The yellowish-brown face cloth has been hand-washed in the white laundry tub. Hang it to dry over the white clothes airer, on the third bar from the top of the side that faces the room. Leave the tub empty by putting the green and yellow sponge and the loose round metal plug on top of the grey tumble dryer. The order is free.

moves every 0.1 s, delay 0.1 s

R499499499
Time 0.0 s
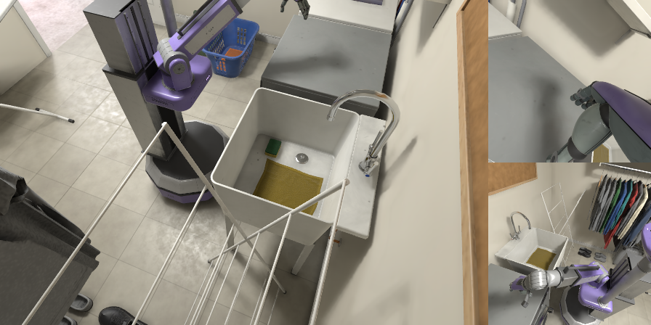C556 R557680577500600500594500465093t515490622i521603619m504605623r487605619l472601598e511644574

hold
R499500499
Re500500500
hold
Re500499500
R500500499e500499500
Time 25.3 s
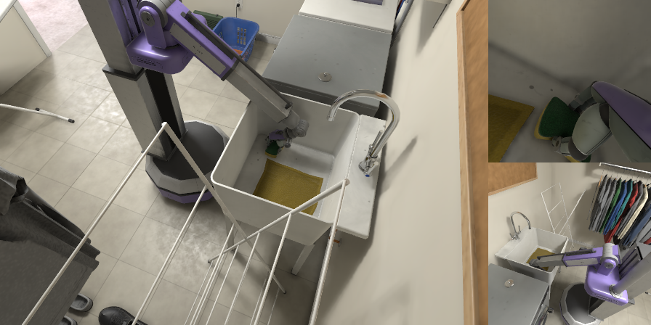C556 R539809479494599491416500554042t517514623i521570623m504571623r487569620l472567608e548745480

R496451491500504500500
R493446485501507500500
R490444480501511500500
R489444479500515500500
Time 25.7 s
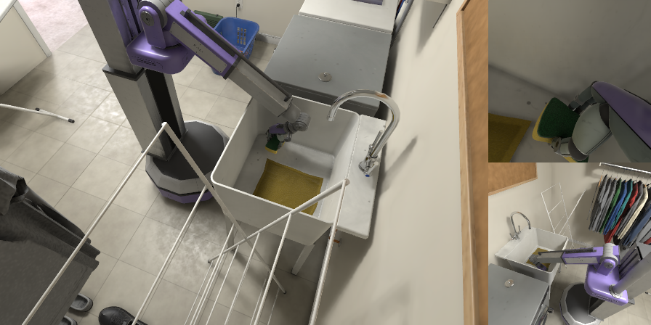C556 R538794477494599491418500557044t517512623i521571623m504572623r487568620l472567608e545730476

R492443485500518500500t498507499
R495444492500520500500
R499446500500521500500
R502448505500521501500
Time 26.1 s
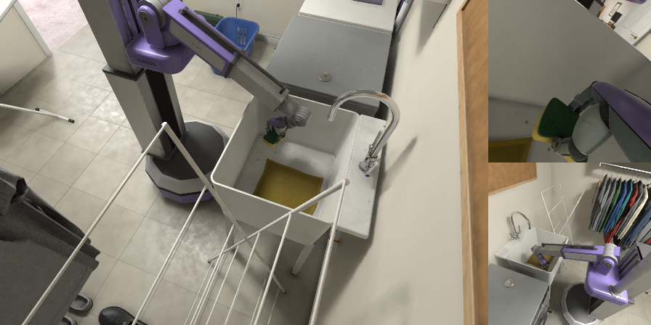C556 R534769470493600494434500575044t517512623i521571623m504572623r487568620l472567608e539710466

R504450509500521501500
R505452511500521500500
R505454514500521500500
R506457516500521500500
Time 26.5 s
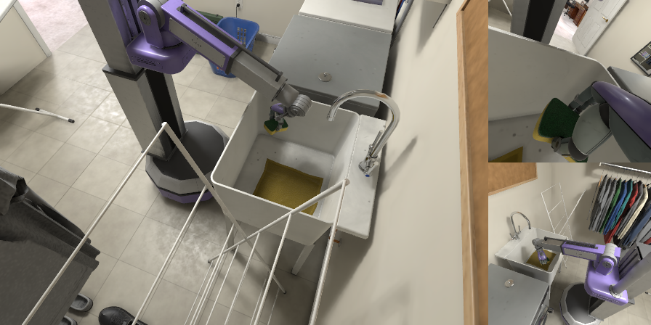C556 R536749473491599496458500591044t517512623i521571623m504572623r487568620l472567608e535692464

R507459518500521500500
R508462521501521500500
R510466525501521500500
R511470528501521500500
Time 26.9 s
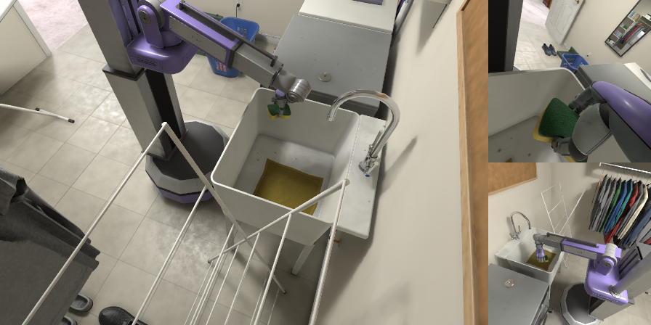C556 R539733480490599498486500599044t517512623i521571623m504572623r487568620l472567608e530678467

R513473531500521500500
R514477534500521499500
R515482538500521499500
R516486541501521499500
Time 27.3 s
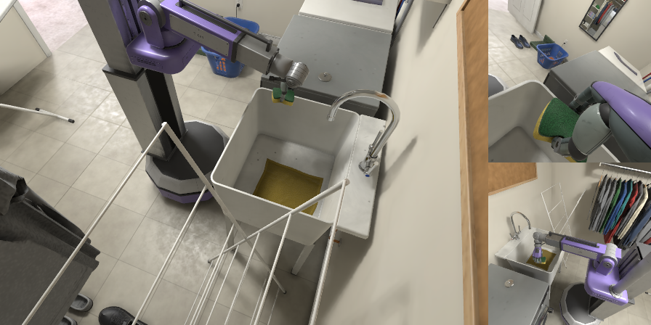C556 R544722493489599501515501599044t517512623i521571623m504572623r487568620l472567608e526669476

R517488542501521500500
R518491543500521500500
R518493544500521499500
R517495544500521499500
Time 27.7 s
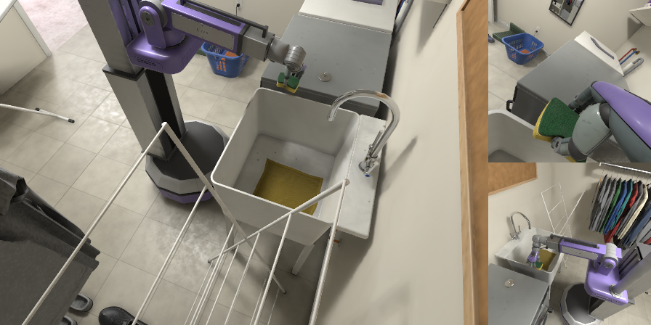C556 R551717510490599504543501590044t517512623i521571623m504572623r487568620l472567608e524664490

R517497544501521499500
R518500545501521499500
R518503545500521499500
R517507545500521499500
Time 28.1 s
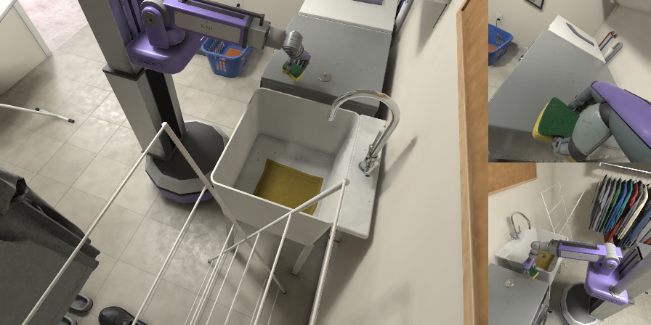C556 R558716528492599507567500575044t517512623i521571623m504572623r487568620l472567608e522663507

R517513544500521499500
R515521539500518499500
R510531527500513499500
R505536515500507499500
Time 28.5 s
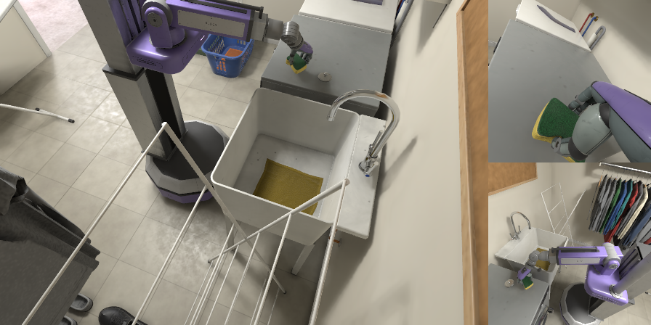C556 R565721545494599509585501553044t517512623i521571623m504572623r487568620l472567608e521667524

R501532506500503499500
R500521501
R499510499
R499503499
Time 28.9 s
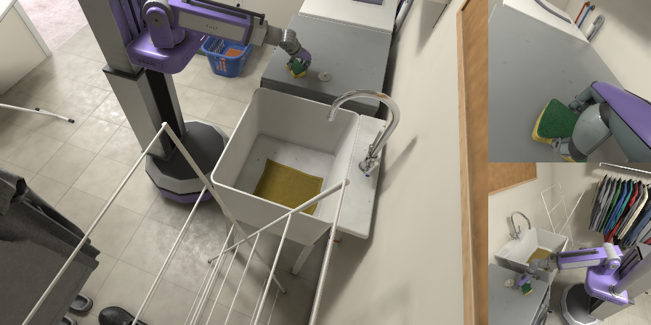C556 R566733549495599509588500547044t517512623i521571623m504572623r487568620l472567608e522677529

hold
hold
Rt498506499i500499500m501500500r501498500l500501500
R499499499t498498500i500509500m500510501r500509502l499511499
Rt498488500i500522499m500521501r501523501l500519498
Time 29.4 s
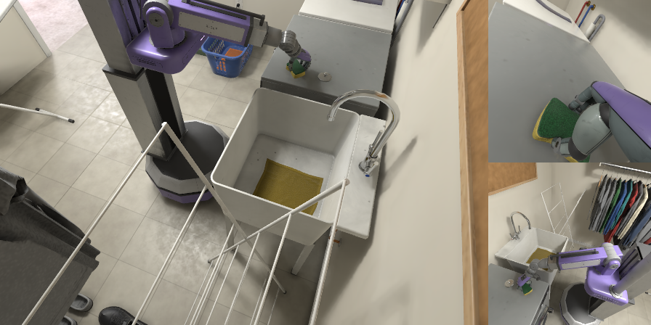C556 R566734549495599509588500547044t517512623i521571623m504572623r487568620l472567608e522678529

R499498499t498485499i500526497m500522500r501522500l500527494
Rt498485499i500520497m500519499r501521498l500520494
R500496499t499492499i500509498r500514498l500512495
R500486499m500505499r500508498l500505497
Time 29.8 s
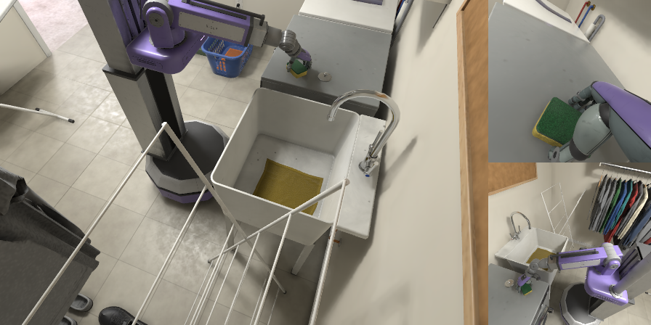C556 R566734549495599509588500547083t515498622i521597621m504595624r488593621l472593603e521678529

R499475495500502500500
R497468483500507500500
R496469469499513500500t500501500
R495479458498517501500
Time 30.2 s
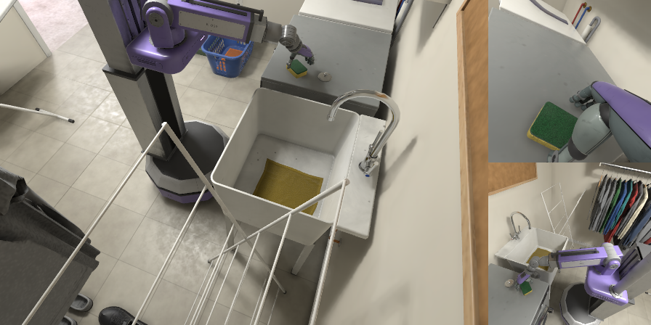C556 R566726547495599509590500544090t515495622i521599620m504600623r488601619l472598600e520671527

R495489453498519501500
R495497449498520500500
R494500449498521500500
R494503449498521501500
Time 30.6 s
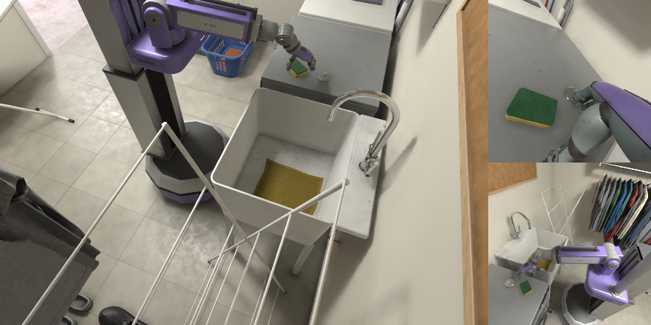C556 R565720529497600508598501520089t515495622i521599620m504600623r488601619l471598600e515666519

R494505449498520501500
R494508448497520501500
R493510448497521501500
R493512447498521501500
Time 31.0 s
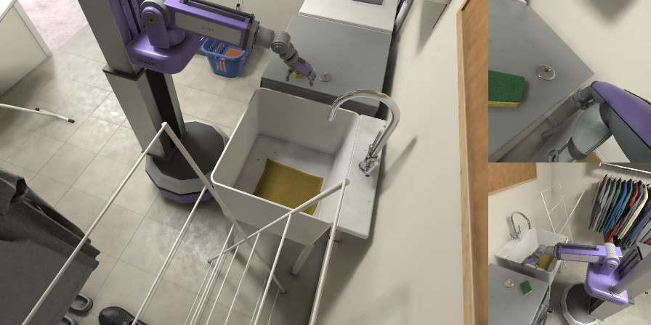C556 R563722509498600507600503492089t515495622i521599620m504600623r488601619l471598600e512667509

R493514447498520501500
R493517447498521501500
R493520447498521501500
R494522448498521501500
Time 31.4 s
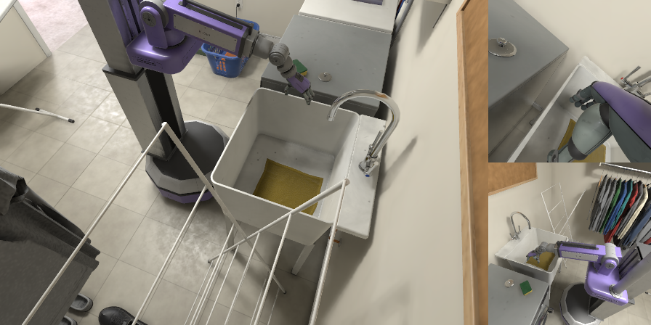C556 R560727488498600506593504465089t515495622i521599620m504600623r488601619l471598600e511671499

R493524448499521501500
R493525448499520501500
R492527448499520501500
R493529449499520501500
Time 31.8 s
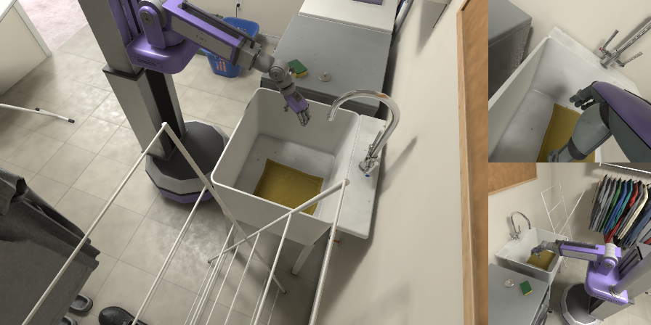C556 R558737467498600506580505440089t515495622i521599620m504600623r488601619l471598600e512679488

R492530449499521501500
R492530450498521501500
R491532449498521501500
R492532450499520501500
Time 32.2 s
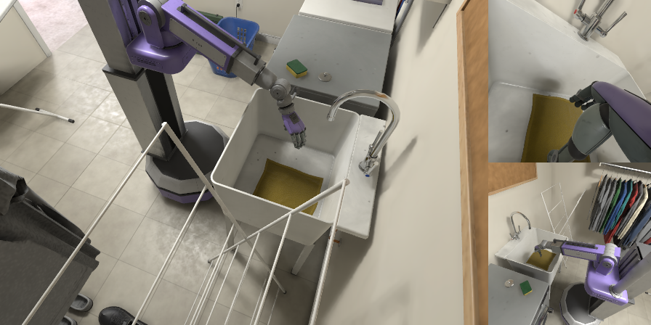C556 R556746450499600506563505422089t515495622i521599620m504600623r488601619l471598600e516688476

R491533450499520500500
R491533451498520500500
R491534452498520500500
R491535453498520500500
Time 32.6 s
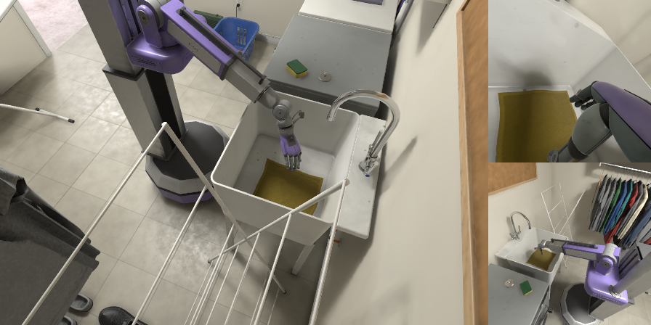C556 R552761427500600505535504407089t515495622i521599620m504600623r488601619l471598600e520700463

R491536453498521499500
R490538454498521499500
R491538454498520499500
R491540457498519500500
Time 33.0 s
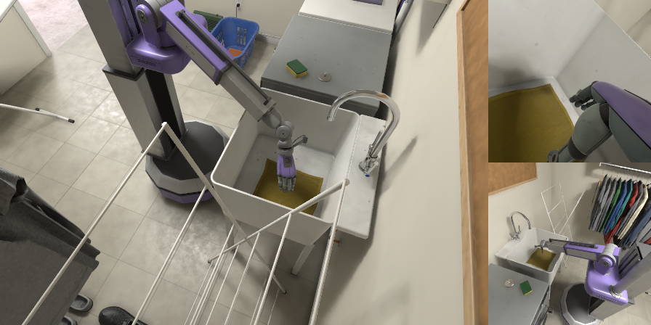C556 R549775409502600503508503400089t515495622i521599620m504600623r488601619l471598600e524713449

R491541461498517499500
R493541472498513499500
R495538484499508500500
R498523494
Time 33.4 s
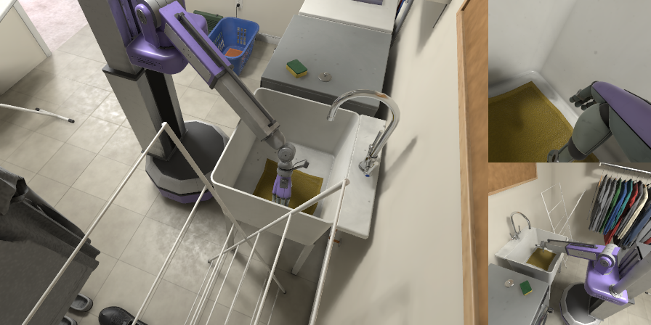C556 R546789394504600501487501401089t515495622i521599620m504600623r488601619l471598600e528729436

hold
R500500501
R500499501
hold
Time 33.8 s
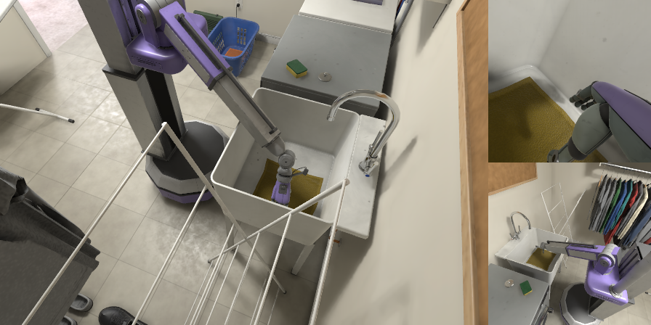C556 R546797392503600500482500402089t515495622i521599620m504600623r488601619l471598600e529734434

hold
R499510502t500501500i500498500m500498500r500497500l500503499
R499521505t500505500i500496501m500495500r500494500l500500501
R499527504i500497501m500495500r500494500
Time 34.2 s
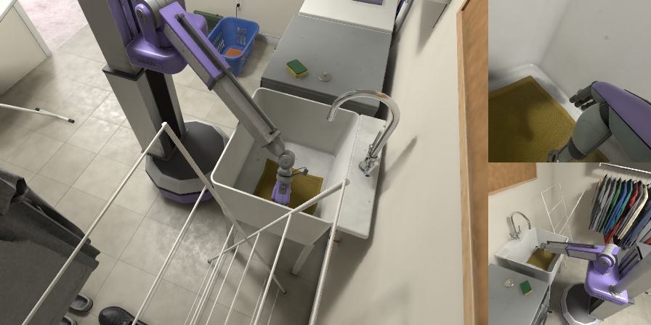C556 R546800392503600500482500402087t515496622i521598621m504599623r488599619l471600599e529736434

R500525502t500505500i501500500m500495500r500494500
R500520500t500504500i500499500m500495500r500494500l501497501
R500515501t500504500i500496501m500495500r500494500l501496502
R499508501t500504500i500497501m500495500r500494500l500498501
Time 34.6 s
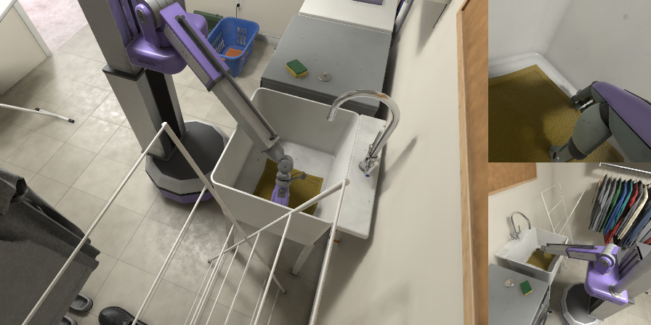C556 R546809393503600500482500402077t515502622i521596621m504593623r488591619l472597601e530745435

Rt500503500m500495500r500494500
Rt500503500i500497501m500495500r500494500l500498501
Rt500503500i500495501m500495500r500494500l500496502
Rt500503500m500495500r500494500
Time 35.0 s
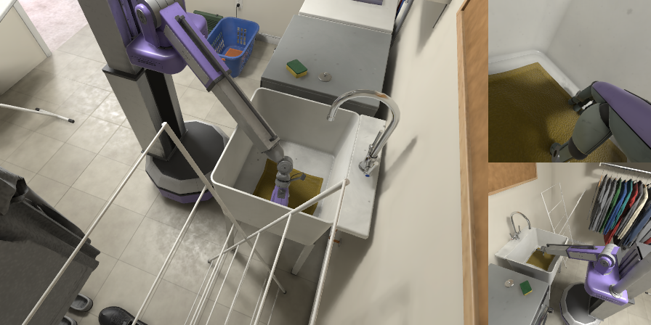C556 R546811393503600500482500402070t515505622i521592622m504588623r488584619l472594602e530747435

Rt500504500i500495500m500495500r500495500l500496502
Ri500495500m500495500r500495500l500496501
Rt500504500i500495500m500495500r500495500l500496501
Rt500504500i500493500m500495500r500495500
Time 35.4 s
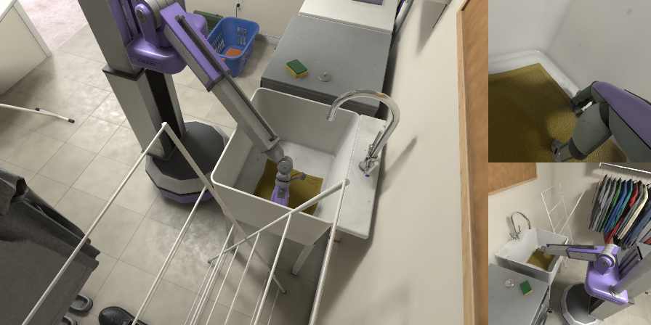C556 R546811393503600500482500402061t515508622i521586623m504583623r488578619l472589604e530747435

Rt500504500i500493500m500495500r500496500l500501500
Rt500505500i500494500m500495500r500496500
Rt500505500i500494500m500495500r500496500
Rt500505500i500495500m500495500r500496500l501497501
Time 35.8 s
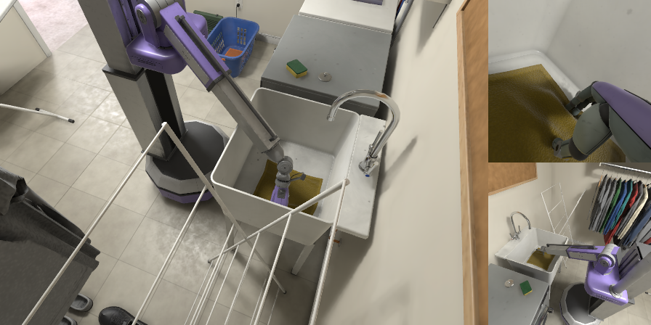C556 R546811393503600500482500402050t515512622i521578623m504577623r488572619l472589604e530747435

Rt500505500i500495500m500495500r500496500l501496501
Rt500505500i500496500m500495500r500496500l500496501
Rt500505500i500496500m500496500r500496500l500497501
Ri500496500m500496500r500496500l500499500
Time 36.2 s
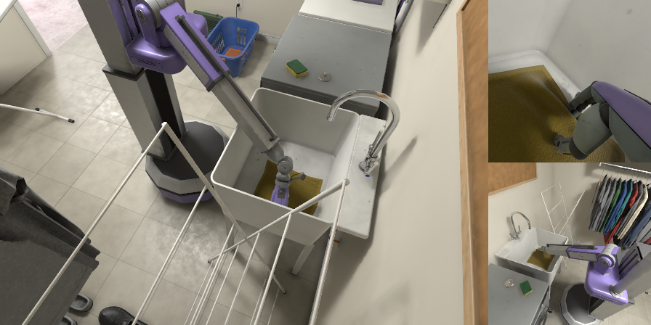C556 R546811393503600500482500402040t515517622i521573623m504571623r488567619l472585605e530747435

Rt500505500i500496500m500496500r500496500
Rt500506500i500496500m500496500r500496500l500497501
Rt500506500i500496500m500496500r500496500l500499500
Rt500506499i500496500m500496500r500496500l500499500
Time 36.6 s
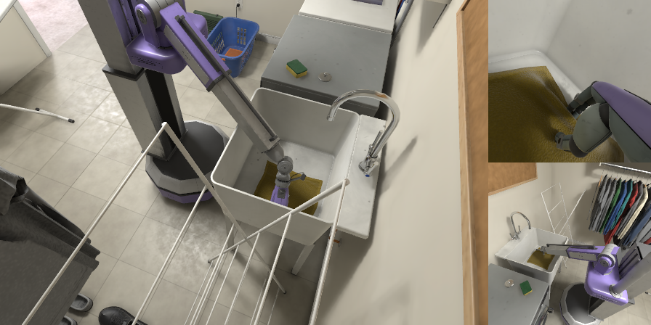C556 R546811393503600500482500402031t515521622i521568623m504567623r488562619l472583606e530747435

Rt500506500i500495500m500496501r500496500l500497501
Rt500506500i500495500m500496501r500496500
Rt500505500i500495499m500495500r500496500l500499500
Rt500506500i500495499m500494500r500496500l500497501
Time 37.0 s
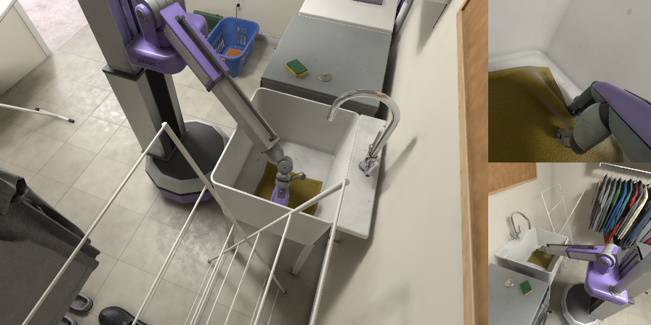C556 R546811393503600500482500402020t515527622i521563623m504562623r488557619l472580607e530747435

Rt500506500m500494500r500496500l500495501
Rt500506500i500499500m500495500r500496500
Rt500506500m500495500r500496500l500495501
Rt500506499m500495500r500496500l500495500
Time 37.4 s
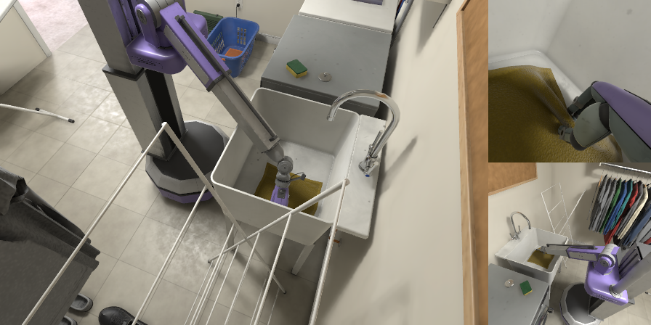C556 R546811393503600500482500402009t515533623i521559622m504555623r488553619l472575608e530747435

Rt500506499i500497499m500495500r500496500
Rt500507499i500496499m500494500l500496500
Rl500494500
Rt500502499i500502501m500498499l500494500
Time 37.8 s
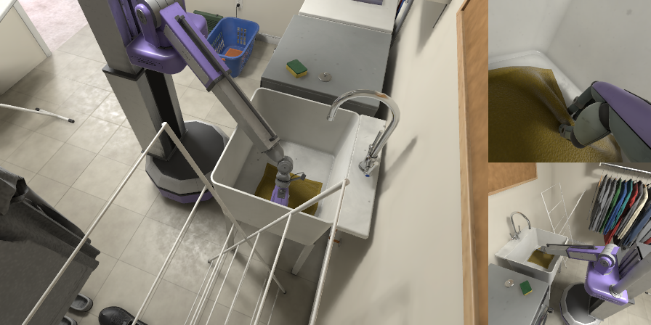C556 R546810393503600500482500402004t515535623i521557621m504551624r488548619l472570608e530747435

Rl501494500
R499496500i500499500l501495500
R499486500i500496499l500496500
R498474500500499499500l500495500
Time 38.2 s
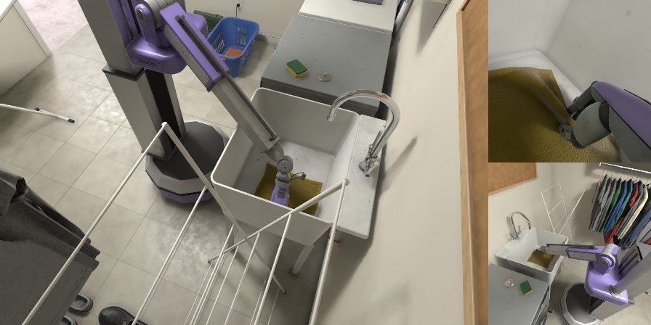C556 R546809393503600500482500402005t515535623i521558622m504551624r488548619l473563608e529746435

R496464501501496499500i500496499l500495500
R493456501503493499500l500495500
R490450501504491499500i500497499l500495499
R487445502504489498500i500496499l500495499
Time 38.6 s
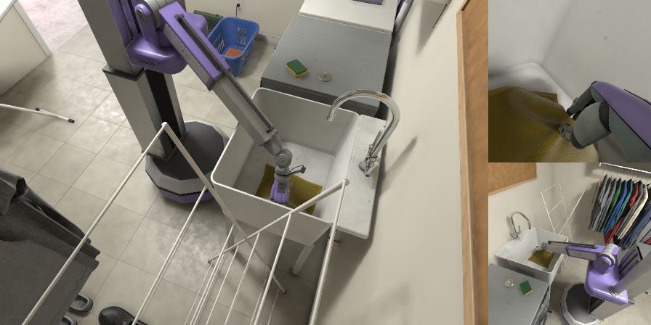C556 R545797393504600502487502401003t515535623i521555621m504551624r488548619l472557608e526734435

R485442504503487498500i500496499l500496499
R483441504502486497500i500497499l500499500
R482440504502486497500i500495498l500499500
R482441504502486497500t500510497i499497499m500496498l500497500
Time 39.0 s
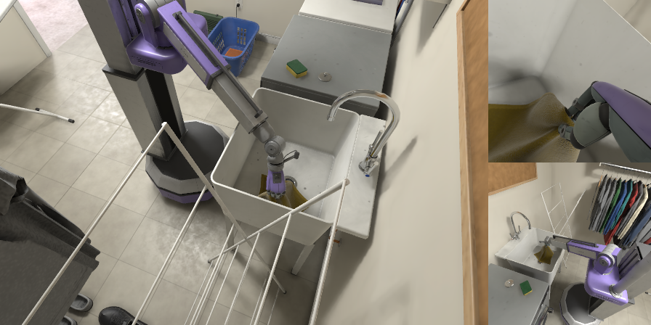C556 R539775395506600507504507400003t515534623i521553621m504551624r488548619l472552607e515713435

R482441505502486497500t502525490i499489496m501492496
R482441505501487496500t505537480i498482492m501488494
R482442506500488496500t506540476i498479490m501487493
R481443506499488496500m500486493
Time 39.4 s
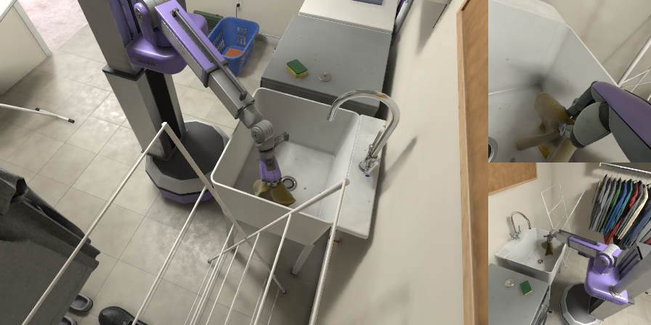C556 R531748397509599511525508404000t516536622i522552620m506551624r488548619l472550606e502692436

R480443506499488496500
R479443505499489496500
R478442506498489496500t505540475i498478489m501485492
R478443506498490496500
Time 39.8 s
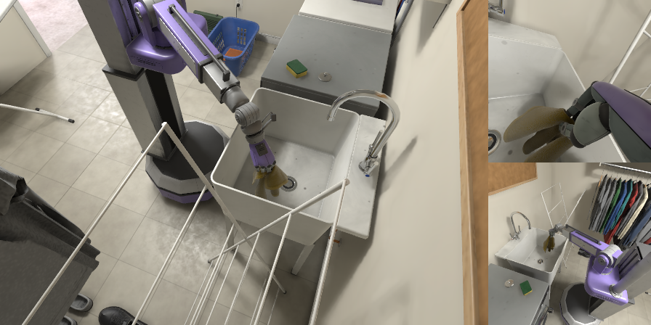C556 R523725399513599511541504409000t516537622i521553620m504550624r488548619l472550606e489673437

R476444506497491495500
R475444505497491494500t505540476
R474445504496491494500
R473446502496491494500
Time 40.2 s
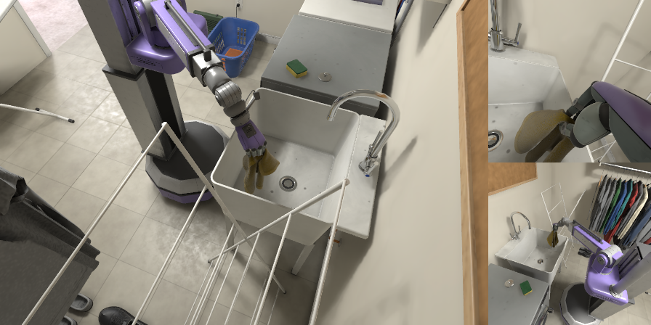C556 R514703401519598508552497415000t516538622i521553621m503549623r488548619l472550606e476656440

R470447501496492494500
R467449498495492493500
R464452494494493492500
R463459490494494492500
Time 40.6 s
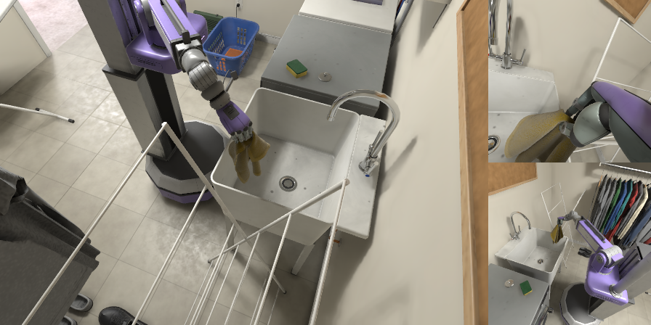C556 R502682401527596504561486422000t517538622i521554621m503549623r488548619l472550606e461642441

R463466488494495492500
R470477490495496494500
R483489494497498497500
hold
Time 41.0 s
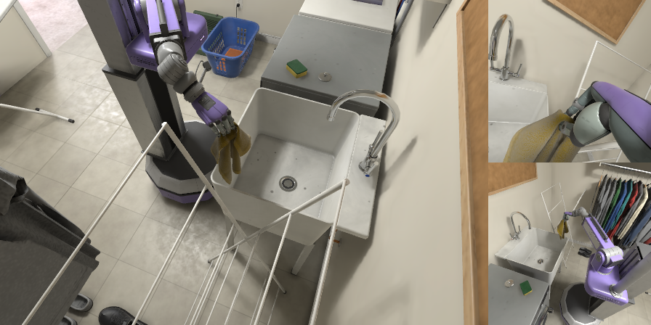C556 R489670396536593498564474428000t517538622i521554621m503549623r488548619l472550606e446635439

hold
hold
hold
hold
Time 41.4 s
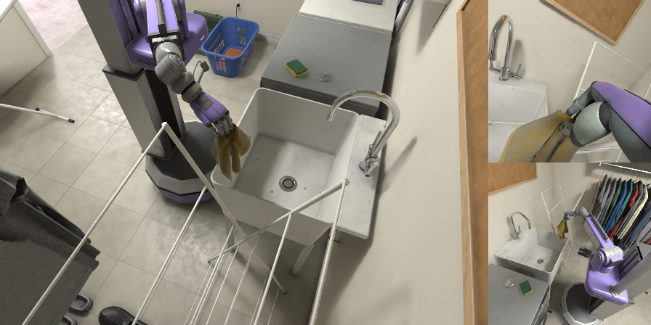C556 R489670396536593498564474428000t517538622i521554621m503549623r488548619l472550606e445635438

hold
R501500501
hold
hold
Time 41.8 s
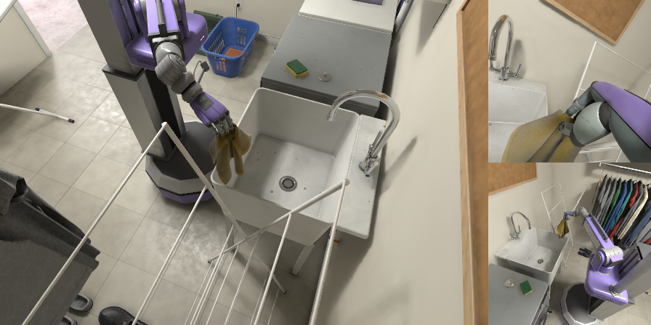C556 R489670396536593498564474428000t517538622i521554621m503549623r488548619l472550606e445635438

hold
hold
hold
hold
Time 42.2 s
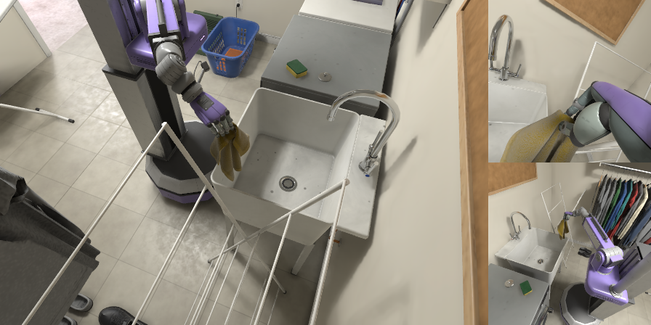C556 R489670396536593498564474428000t517538622i521554621m503549623r488548619l472550606e445635439

hold
hold
hold
hold
